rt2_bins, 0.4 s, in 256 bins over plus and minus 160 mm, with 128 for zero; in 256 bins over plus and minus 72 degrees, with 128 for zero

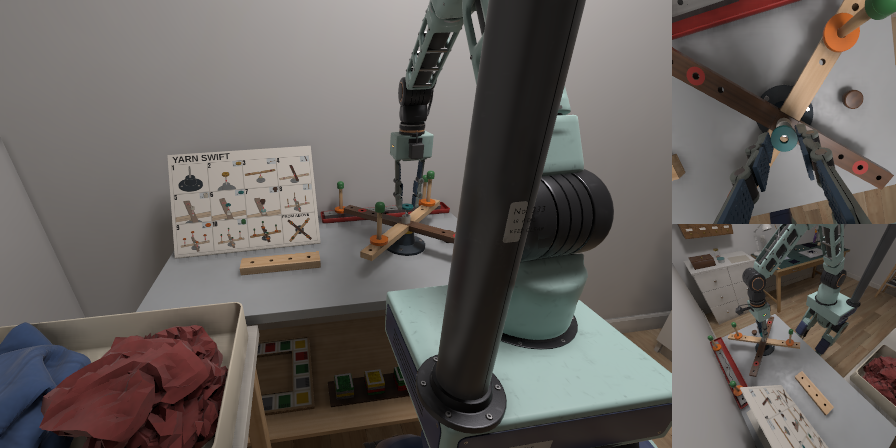R 515 -13 144, 0 0 -100, -1 -100 0, 33. Base. Camera -299 287 487, 89 -11 -44, -14 -99 -3

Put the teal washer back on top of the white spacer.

0 129 128 119 128 128 128 209 128 128 128
